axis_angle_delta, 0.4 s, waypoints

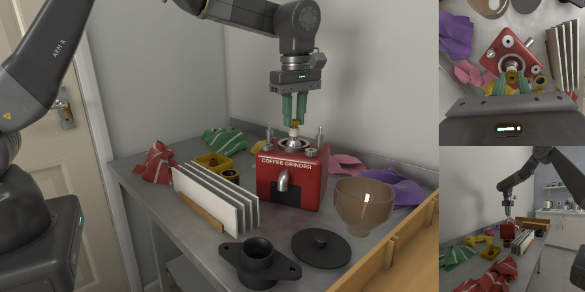R 695 -23 209, 0 0 -100, -100 3 0, 25. Base. Camera 305 -564 396, 32 88 -35, 93 -36 -7

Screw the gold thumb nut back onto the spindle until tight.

position: 0.0 0.0 -0.1; rotation: 0.00 0.00 -1.00 47.8; gripper: 4.0
base: 0.0 0.0 0.0
